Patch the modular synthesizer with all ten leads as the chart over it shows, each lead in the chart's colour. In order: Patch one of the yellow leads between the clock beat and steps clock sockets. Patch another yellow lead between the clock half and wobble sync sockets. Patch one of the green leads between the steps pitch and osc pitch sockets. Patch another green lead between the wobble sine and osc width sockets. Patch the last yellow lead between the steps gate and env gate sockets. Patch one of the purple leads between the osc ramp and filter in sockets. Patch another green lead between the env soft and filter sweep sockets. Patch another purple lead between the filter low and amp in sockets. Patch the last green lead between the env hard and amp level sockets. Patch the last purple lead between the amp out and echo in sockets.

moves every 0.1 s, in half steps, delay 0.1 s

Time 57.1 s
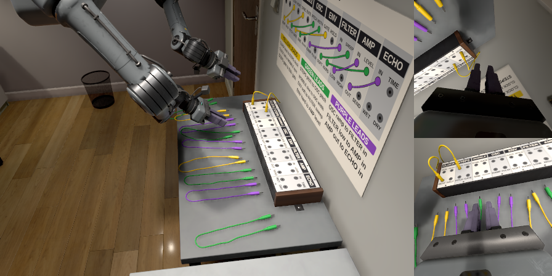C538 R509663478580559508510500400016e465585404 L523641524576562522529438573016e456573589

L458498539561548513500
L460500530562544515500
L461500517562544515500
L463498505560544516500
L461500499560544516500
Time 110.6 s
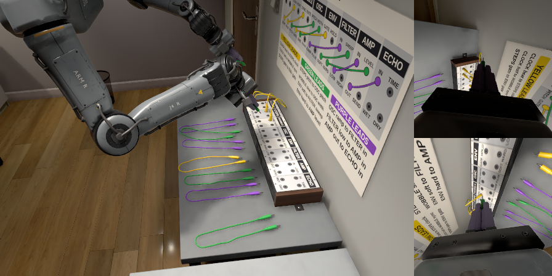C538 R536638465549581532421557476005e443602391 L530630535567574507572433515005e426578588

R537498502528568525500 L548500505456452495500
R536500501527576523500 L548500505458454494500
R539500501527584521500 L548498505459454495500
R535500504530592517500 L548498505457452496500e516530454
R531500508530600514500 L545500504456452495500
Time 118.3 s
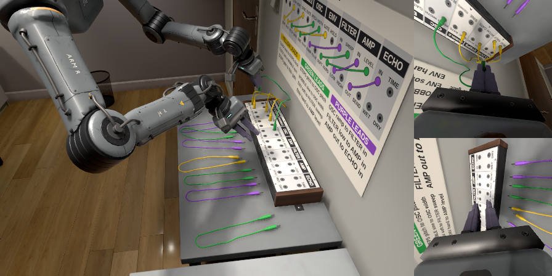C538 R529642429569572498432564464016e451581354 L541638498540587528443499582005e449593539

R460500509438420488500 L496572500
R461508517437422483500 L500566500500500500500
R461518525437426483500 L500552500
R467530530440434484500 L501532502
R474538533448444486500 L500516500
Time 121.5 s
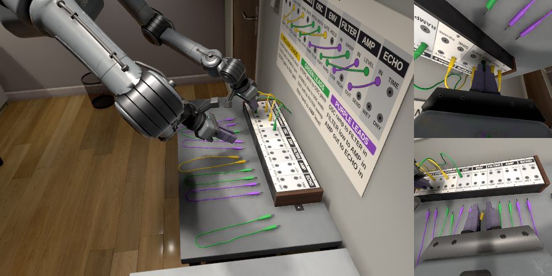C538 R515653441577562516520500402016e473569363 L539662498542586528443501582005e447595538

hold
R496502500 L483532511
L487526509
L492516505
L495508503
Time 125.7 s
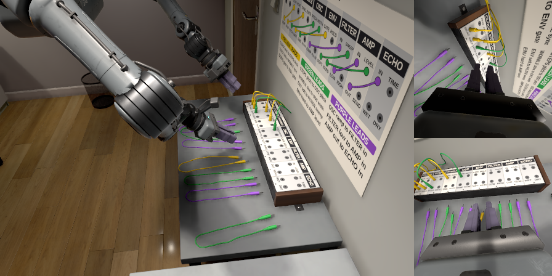C538 R515653441577562516520500402016e473569363 L521642500568568473552429453016e444566588

R500500500 L484496494540540470500
L485498491543534470500
L487498487543528470500
L486498478544524472500
L489500471547518473500e535524454
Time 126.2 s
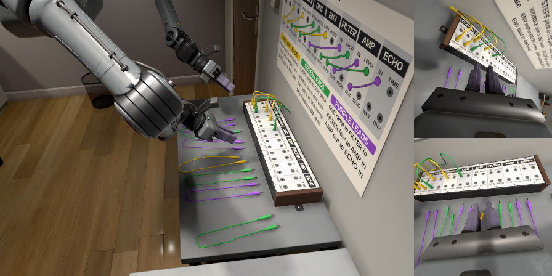C538 R515653441577562516520500402016e473569363 L517641498576559474512447416016e447567584

L493502467549510476500
L495506463549504481500
L495516463544498486500
L498526463537494491500
R504500502 L500534467527490494500
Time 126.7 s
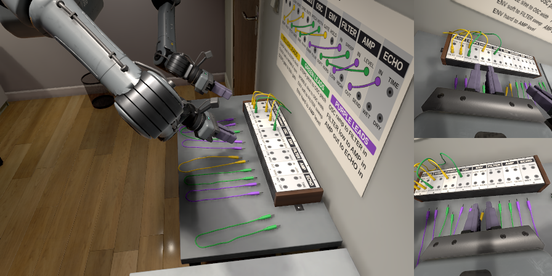C538 R515653441577562515520500402016e473569363 L515644488585552493500487401016e458577562

R507500503502502499500 L501542471519486497500
R510500505502504499500 L500550481512486500500
R513500509501506497500 L500554488506490498500
R515500512501506497500 L500554496502492499500
R514500510499506498500 L498550497
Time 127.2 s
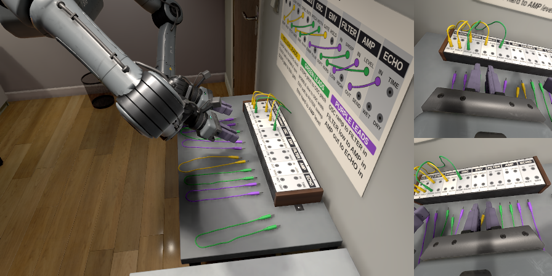C538 R517653442578561514517500401016e473570364 L515655482586550508509500400016e458585546

R509500504 L499532498
hold
R500500500
R500500500
hold
L500500500
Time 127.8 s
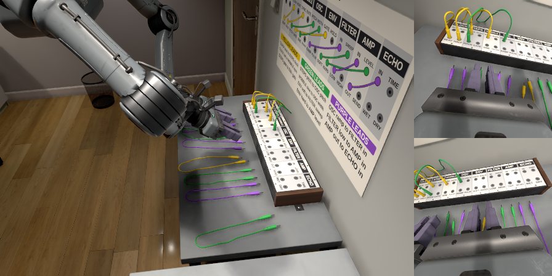C538 R519653444579560511515500401016e474571366 L515662482586550510511500401016e454589543

R504504502502502499500 L500510500
R509510506501504497500 L500530500500498500500
R510518508 L500540500
R508524505500502500500 L499536498
R504528502500502500500 L499524498
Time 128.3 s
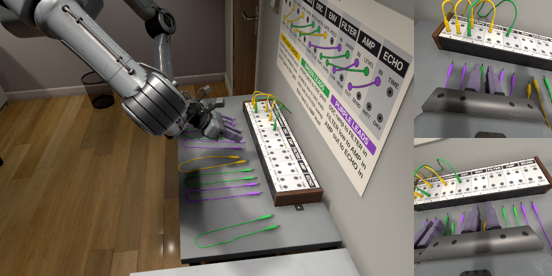C538 R521657445580559510512500401016e473573369 L515670482586550511512500401016e451592540

R501528502 L500514500
R498528501 L501508502
R500522500 L500504500
R500514500
R500508500
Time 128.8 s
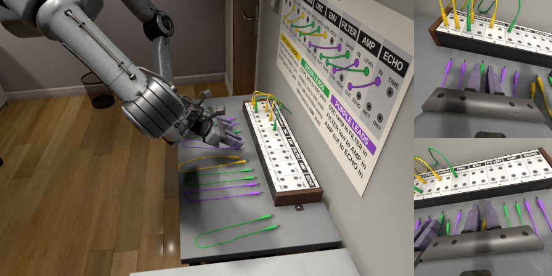C538 R521663445580559509512500401016e472577372 L515672482586550510512500401016e450593539

hold
hold
R500500500
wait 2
L503502501
L506504501500498500500
L508510502500496500500
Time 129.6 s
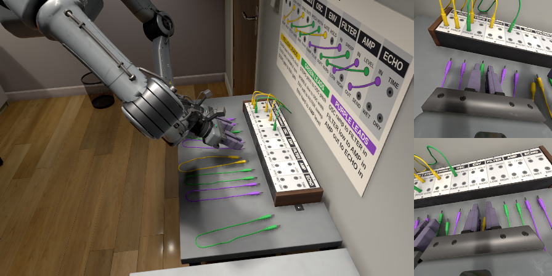C538 R521664445580559509512500401016e472577372 L515672482586550511512500401016e450593539

L509516504500496500500
L509520504500496500500
L507522503
L502518499
L498510501
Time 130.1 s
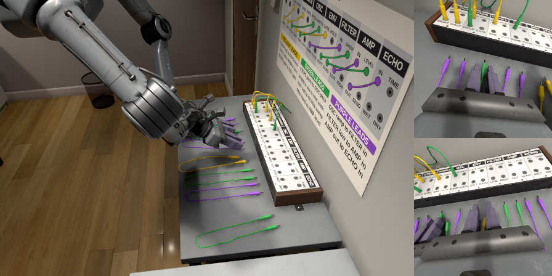C538 R521664445580559509512500401016e472577372 L517677483586550513515500401016e447595535

L500504500
hold
L500500500500500500484
hold
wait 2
L502500499
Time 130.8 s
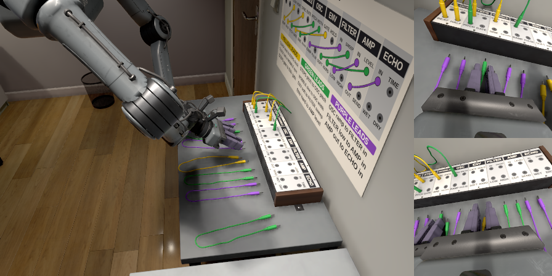C538 R521664445580559510512500401016e472577372 L517678483586550513515500401007e447595535

hold
hold
hold
L500492500
L499480503
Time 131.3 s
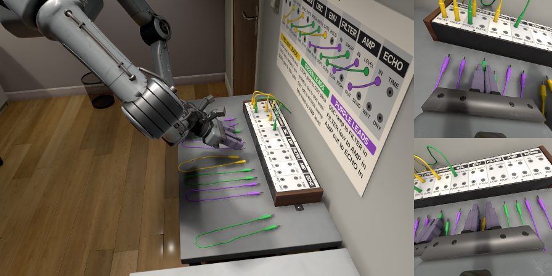C538 R521664445580559509512500401016e472577372 L517678483586550513515500401006e447595535

L496462509499500503500
L490446521500500507500
L476442544500500514500
L462446567497500521500
L454462581496500524500
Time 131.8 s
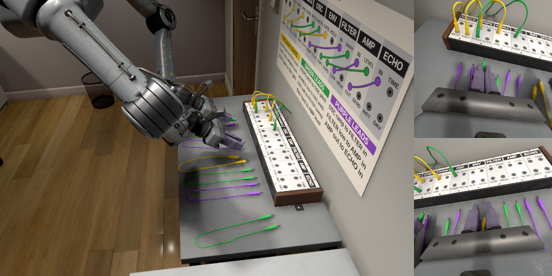C538 R521664445580559509512500401016e472577372 L513665490581557513515500401006e451590548

L454478584496500527500
R495500508500502500500 L455492578496500527500
R490500521501506497500 L456500573496500524500
R479500544501510494500 L469504553498500515500
R471500566500516493500 L483502530499500510500
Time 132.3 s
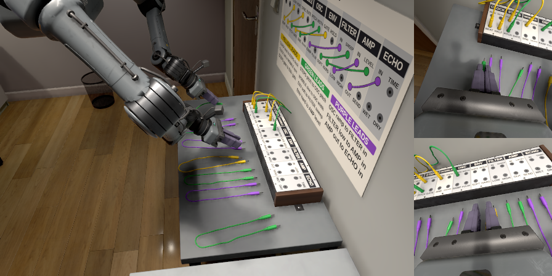C538 R518664450581558507508500400016e472580379 L500661512565575510515500401006e436581580

R465502579499520491500 L493500512
R462508586499520491500
R461516584500520493500
R466524574498520494500
R476526551500514496500
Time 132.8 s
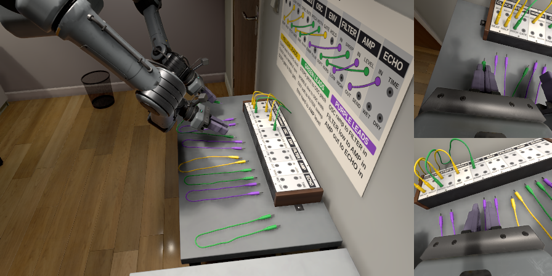C538 R509666470585552492491500400016e469588406 L499661513563577510515500401006e434580581

R487526527499506498500
R495520508499502498500
R499514503
hold
hold
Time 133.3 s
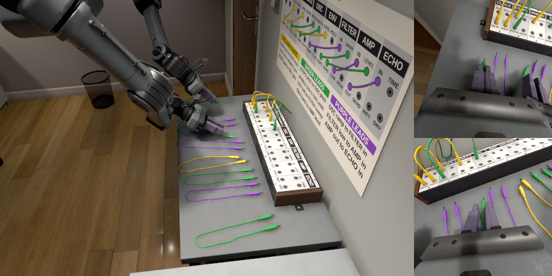C538 R507672476586550488486500401016e460593418 L499661513563577510515500401006e434580581

hold
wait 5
R503500501500502500500
R507502503
R512508504500504500500
R515514502500506500500
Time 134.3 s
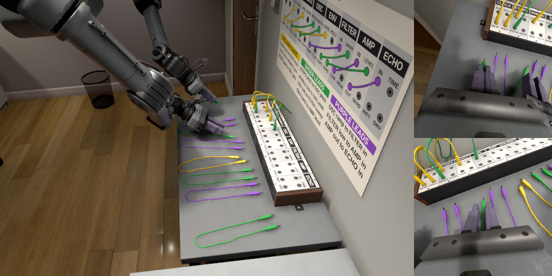C538 R508672476586550487485500401016e460593418 L499661513563577510515500401006e434580581

R513520501
R510522501500502500500
R504520500500502500500
R500514500
R499508498
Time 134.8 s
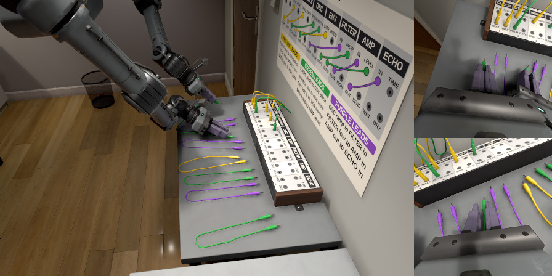C538 R511677476585550484482500402016e455596421 L499661513563577510515500401006e434580581

hold
hold
R500502500500500500484
hold
hold
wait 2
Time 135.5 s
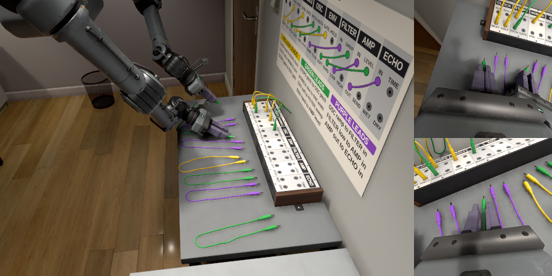C538 R511678476585550484482500402012e454596421 L500661513563577510515500401006e434580581

L500500500
hold
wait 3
R501498497 L500496500
R501490497 L500488500
R502472496 L501470502
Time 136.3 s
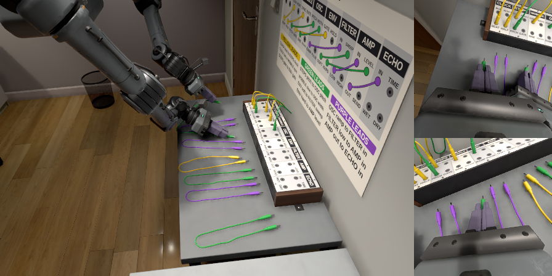C538 R511677476585550484482500402005e455596421 L499660513563577510515500401006e434580582

R502454492501500502500 L502452506
R505438482502496503500 L502438511499502498500
R507428470502494503500 L502432515498504497500
R508424460510494505500 L504428517492502495500
R511424455520494506500 L507430519486498492500
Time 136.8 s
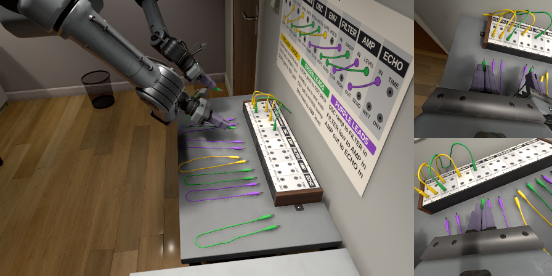C538 R512660470584554490486504401005e472585408 L500643516565576507514497401006e430572590

R518424450532496506500 L515436519477490493500
R525426451542500506500 L522444519466480495500
R531430452550504508500 L529462519458470498500
R538438455556506507500 L535480521455460500500
R542454459559508507500 L543492520451452501500
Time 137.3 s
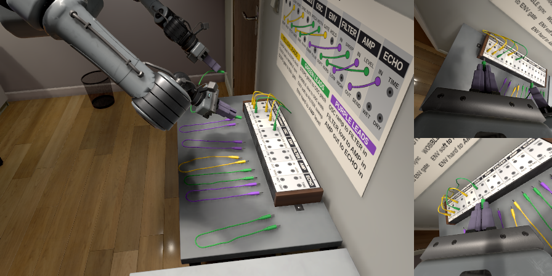C538 R519640457580559512483542411005e471578372 L507630522568574498535465413006e420569596

R544472465560510512500 L548498517449448502500
R543488475560516516500 L551500513449448502500
R544498484558524520500e468492461 L553500509449446502500
R542502495557530523500e481502486 L555498508450444503500
R543502501557534523500 L556498507450446503500
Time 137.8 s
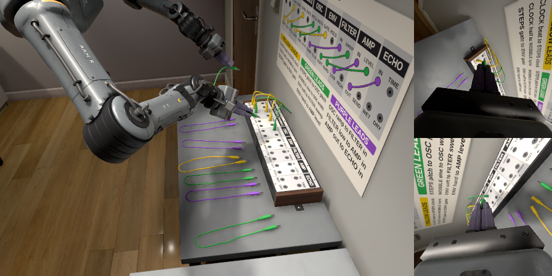C538 R530636451576559529463575446005e459576355 L519630525568573496566437460005e419575591

R542502502554540522500 L554500506452446502500
R540500503554544522500 L554500506451444501500
R541500505554548522500 L555500505449444502500
R543500504556552521500 L553500504449446502500
R542500506556562521500 L554500506452446502500
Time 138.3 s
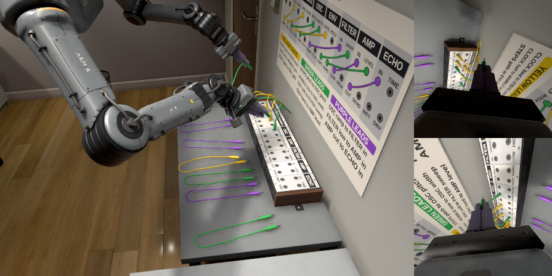C538 R542636452575559530437577510005e455582359 L535630527568573497571436530006e422588578

R540502510554572522500 L554498506452446502500
R539502513554582525500e499546591 L554498506449446502500
R533502515552588526500 L550500508449446502500
R526502519549594525500 L546500506453446504500
R518508521548594527500 L541500505455446507500
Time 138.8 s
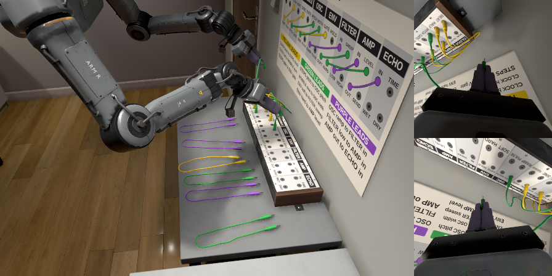C538 R552637455574567504462538584005e453595381 L549630528568574497540467585006e427598559

R511514524539586525500 L531500504458446512500
R505522523529576524500 L524502504465448515500
R500530519521558522500 L515502502476454518500
R496540517515540516500 L507502503484462520500
R495548510508524512500 L501502502489474516500
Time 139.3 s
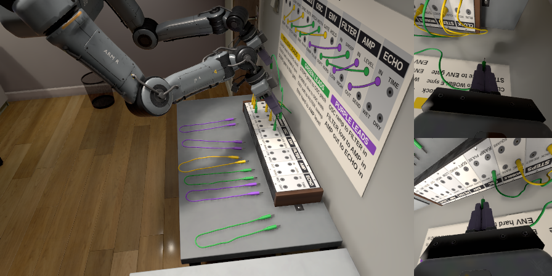C538 R554644461551584481524507597005e460594412 L556630529557582502496500600006e436600542

R497546507503510508500 L499502503494484513500
R498542504502504503500 L498502501499490510500
R498538501
R500526500 L500500500501498502500
R500514500
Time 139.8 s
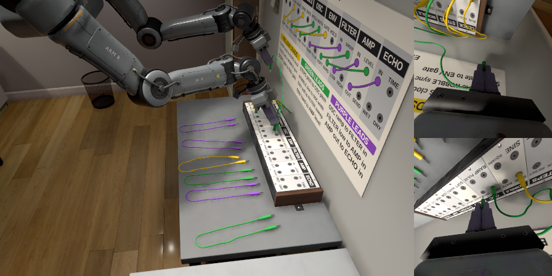C538 R553656462545587479533505594005e459593422 L556631530549587505484503599006e441598538

R500506500
R500502500
hold
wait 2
R502500499
R502502499
